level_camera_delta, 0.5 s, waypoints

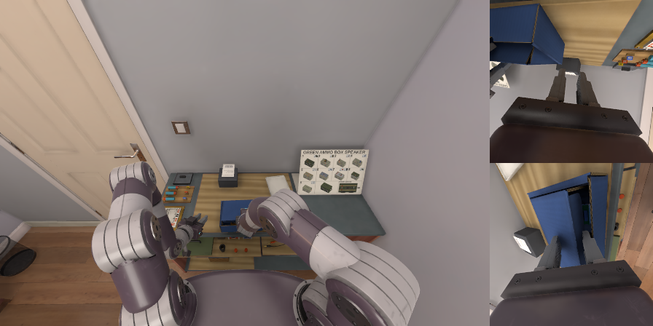R 6 752 392, -2 82 57, 4 57 -82, 42. L -200 721 370, 25 57 78, -95 0 30, 24. Base. Camera 864, 0 70 72, 100 0 0

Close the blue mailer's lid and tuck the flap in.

R500503492460500498510 L500500501 B500500500
